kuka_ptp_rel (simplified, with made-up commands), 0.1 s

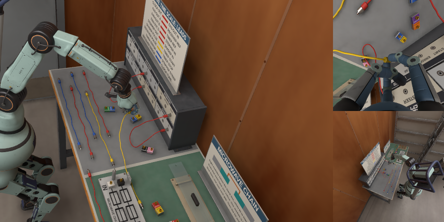R joints 29 12 97 26 53 -68, 481 -187 155, 31 14 -94, 84 42 34, 17, tips 0 28 101, 11 1 142, -11 1 143. Torso joints 218. Base. Camera -18 -1400 1418, 36 64 -68, 92 -36 16

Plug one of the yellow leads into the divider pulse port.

PTP_REL {A1 -2.00, A2 1.12, A3 -0.70, A4 -0.88, A5 -3.25, A6 5.62}
GRIP(13.7)
